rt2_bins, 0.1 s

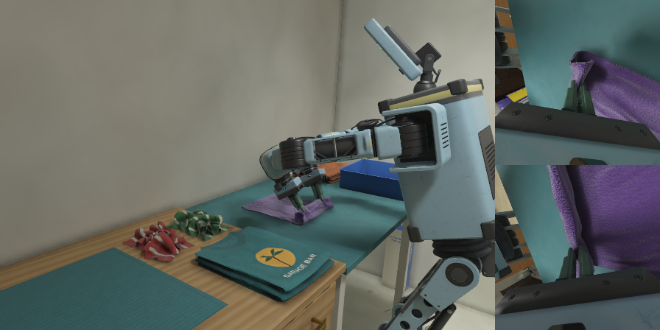R 462 -64 851, -53 20 -83, 84 0 -54, 7. L 458 103 851, -53 -20 -83, 84 1 -54, 5. Base. Camera -267 1374 1381, 60 -76 -24, -78 -62 2

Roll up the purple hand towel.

0 132 128 127 128 137 128 242 132 128 127 127 136 128 251 128 128 128
